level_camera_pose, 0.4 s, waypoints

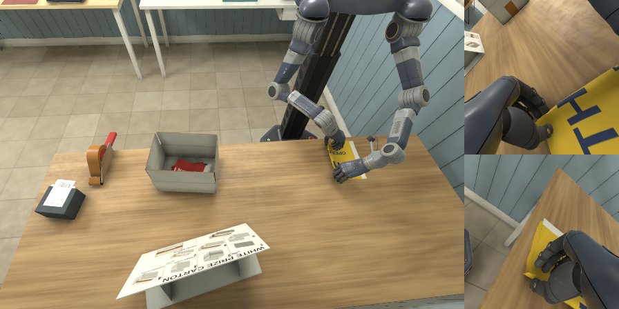R 534 922 671, 0 100 0, 100 0 6, 16, tips 15 31 124, 21 63 125, 4 62 125, -13 62 122, -28 64 110. L 543 924 490, 0 100 1, 100 0 5, 16, tips 15 -31 124, 21 -62 126, 4 -63 125, -13 -61 122, -28 -63 109. Base. Camera 1745, 3 84 54, 100 -3 0
R634731418500600500600500506016t500500500i500500500m500500500r500500500l500500500 L636731373500600501600500505016t500500500i500500500m500500500r500500500l500500500 B500500500

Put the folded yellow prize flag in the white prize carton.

R633730418500600500600500506024t500495500i500503500m500504500r500504500l501505499 L636730373499600501600501505023t500505500i500497500m500496500r500495500l501495500
